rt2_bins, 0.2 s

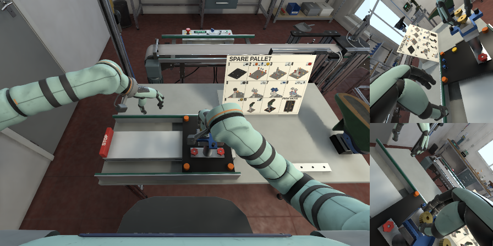R 366 -60 253, 0 -1 -100, 99 16 0, 19, tips 13 21 105, 21 53 106, 5 53 105. L 461 122 249, 0 0 -100, -50 87 0, 46, tips 13 -10 105, 20 -68 106, 5 -69 105. Base. Head 0 54. Camera 75 3 717, 57 0 -82, 0 -100 0

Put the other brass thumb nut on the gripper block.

0 128 127 128 128 127 212 185 128 126 128 128 130 128 128 130 128 128 127 128 128 128 128 109 128 128 128 128 128 128 128 128 128 128 128 128 128 128
